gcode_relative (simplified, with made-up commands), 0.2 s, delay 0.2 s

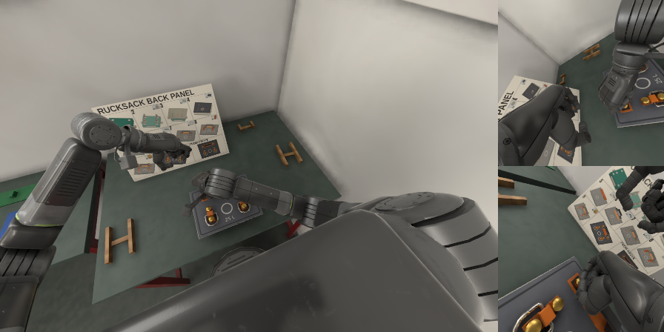R 367 18 893, 1 1 -100, 91 42 1, 0, tips 17 41 101, 20 52 103, 7 44 66, -10 42 59, -21 40 53. L 442 63 1024, 0 -1 -100, -29 96 0, 15, tips 17 -26 106, 17 -68 108, 7 -43 74, -10 -40 66, -21 -39 60. Base. Head -23 55. Camera 56 -27 1466, 53 -22 -82, -39 -92 0

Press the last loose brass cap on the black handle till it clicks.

T1 M100 (thumb) -0.4 1.5 -0.2
T1 M100 (index) -0.7 -1.0 -0.5
T1 M100 (middle) 0.0 1.1 -0.6
T1 M100 (ring) -1.0 0.9 -1.9
T2 G91 G1 X0.0 Y0.0 Z0.0 A0.0 B0.0 C0.0 S14.6
